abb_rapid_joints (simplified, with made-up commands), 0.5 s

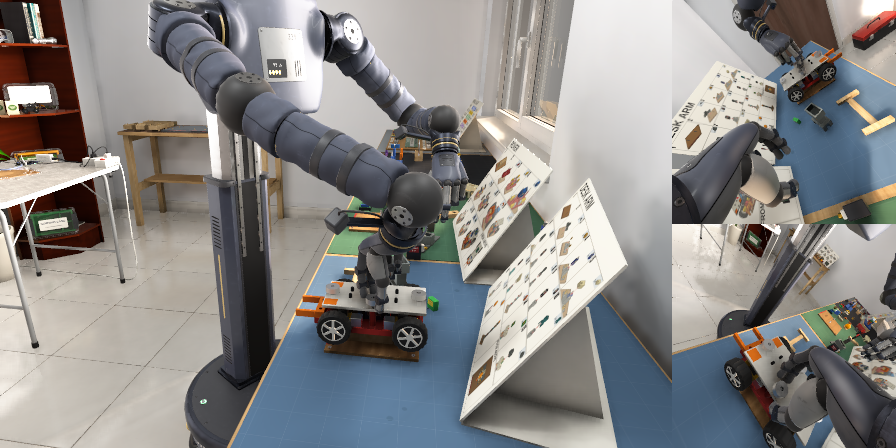R joints 68 12 -85 27 106 -98 -138, 560 -176 855, 0 0 -100, -87 49 0, 36, tips 15 21 124, 24 72 125, 6 72 125, -10 41 66, -21 39 59. L joints 17 46 -35 116 51 -62 -6, 449 169 895, 0 0 -100, -67 74 0, 37, tips 14 -20 125, 23 -73 125, 7 -73 125, -10 -40 66, -21 -39 59. Torso joints 780. Base. Camera 996 -687 1216, -68 66 -33, 70 72 0
T_ROB_R: MoveAbsJ [67.5,12.0,-85.2,26.7,105.5,-97.7,-137.7], v10, fine, tool0;
T_ROB_R: g_MoveTo 36.1;
T_ROB_R: Set_thumb [14.7,21.3,124.1];
T_ROB_R: Set_index [24.1,72.3,125.1];
T_ROB_R: Set_middle [6.1,72.5,124.7];
T_ROB_R: Set_ring [-9.7,40.6,66.2];
T_ROB_R: Set_little [-21.1,38.8,59.1];
T_ROB_L: MoveAbsJ [16.6,46.1,-34.8,116.0,51.2,-61.6,-6.1], v10, fine, tool0;
T_ROB_L: g_MoveTo 37.3;
T_ROB_L: Set_thumb [14.4,-20.3,124.5];
T_ROB_L: Set_index [23.4,-72.6,125.3];
T_ROB_L: Set_middle [6.6,-72.6,125.1];
T_ROB_L: Set_ring [-9.6,-40.1,65.6];
T_ROB_L: Set_little [-21.4,-38.9,59.5];
Set_torso [779.6];
Set_base [0.0,0.0,0.0];

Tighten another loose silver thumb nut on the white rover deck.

T_ROB_R: MoveAbsJ [67.4,12.4,-84.9,27.2,105.7,-97.3,-136.7], v10, fine, tool0;
T_ROB_R: g_MoveTo 7.7;
T_ROB_R: Set_thumb [16.2,43.1,119.7];
T_ROB_R: Set_index [22.7,58.9,123.5];
T_ROB_R: Set_middle [6.1,60.0,122.7];
T_ROB_R: Set_ring [-9.7,40.6,63.7];
T_ROB_R: Set_little [-21.1,39.3,57.6];
T_ROB_L: g_MoveTo 37.5;
T_ROB_L: Set_thumb [14.5,-20.3,124.5];
T_ROB_L: Set_ring [-9.6,-40.2,65.7];
T_ROB_L: Set_little [-21.2,-38.9,59.5];
